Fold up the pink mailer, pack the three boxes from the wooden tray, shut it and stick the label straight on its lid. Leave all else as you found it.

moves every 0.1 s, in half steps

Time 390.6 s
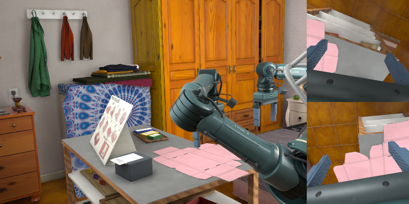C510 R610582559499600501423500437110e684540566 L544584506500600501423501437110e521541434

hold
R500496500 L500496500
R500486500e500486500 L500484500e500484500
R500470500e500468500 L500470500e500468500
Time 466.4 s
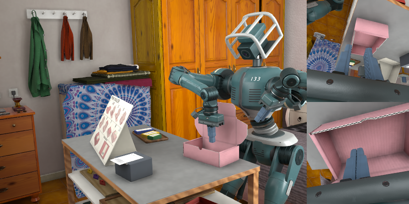C510 R558608585504600504436500576000e530537650 L604580561462582544423499436024e698549533

R423504522
R424504521
R442502517500502500500
R462504511
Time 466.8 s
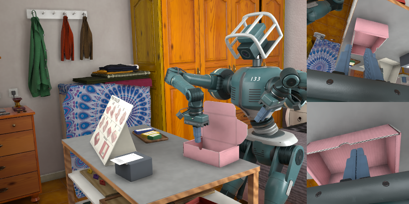C510 R544609590505600504436500577000e524539658 L604580561462582544423499436024e698549533

R481514505
R494528502
R500546500
R502560499
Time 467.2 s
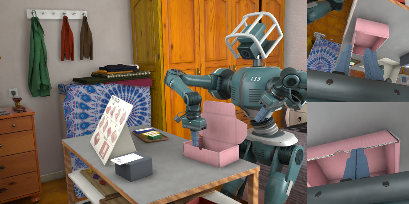C510 R542613589504600503436500577000e524541659 L604579561462582544423499436024e698549533

R503574503
R504596505
R496506495502500499500
hold
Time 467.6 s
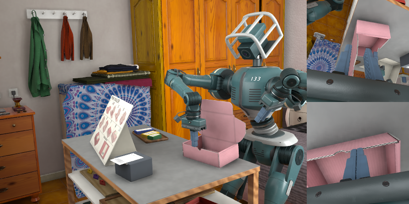C510 R540613588502600501436500577000e524541659 L604580561462582544423499436024e699549533

R497506497
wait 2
R501506502
R501504502
R501502502
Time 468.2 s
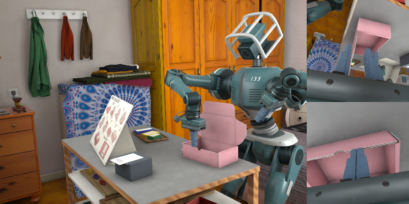C510 R540613588503600501436501577000e524542659 L604580561462582544423499436024e698549533

R501500502500500500540
R501490502500500500540
R500474500500500500540
R491464520500500500540
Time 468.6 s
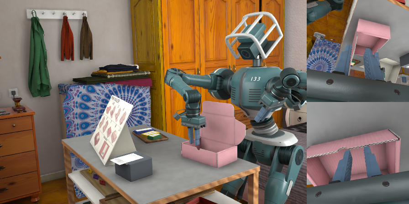C510 R540609589502600501436501577029e524540659 L604580561462582544423499436024e698549533

R478464555502500499540
R465476589502500496537
R457492611503498495500
R453502622505498496500
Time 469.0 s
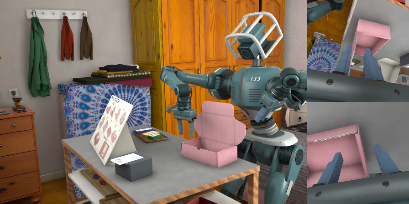C510 R532605609505600503436501577065e518538677 L604580561462582544423499436024e698549533

R451504623505498496500e487500620
R450504624
R451504623505498496500
R451504623
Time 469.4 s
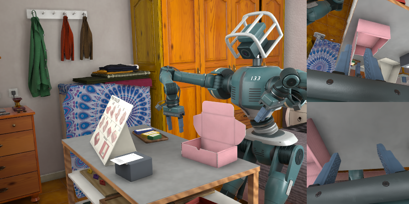C510 R521606637507600505435501576070e517539705 L604580561462582544423499436024e699549533

R451502623505500496500
R451502623505500496500
R451502623505498496500
R450504624506498498500
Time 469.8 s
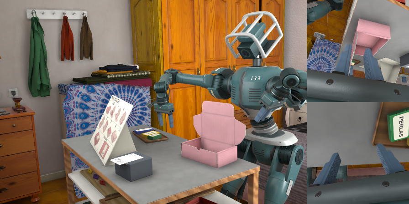C510 R510607664510599508434501575070e525545729 L604580561462582544423499436024e699549533

R450504624506498498500
R450506622505498496500
R451510616
R455528597504500499500
